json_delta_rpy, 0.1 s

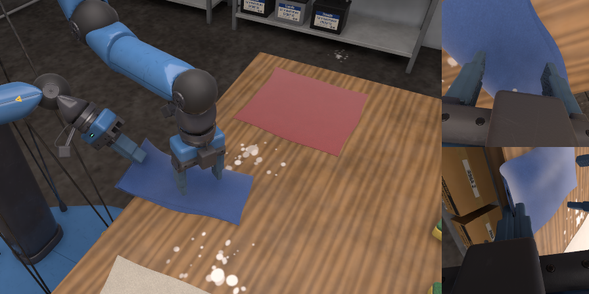R 412 51 36, 73 17 -66, 67 -4 74, 3. L 573 45 50, -1 0 -100, -53 -85 0, 72. Camera 863 -419 667, -33 64 -69, 89 46 0

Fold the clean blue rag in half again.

{"right": {"grip": 0.00}}
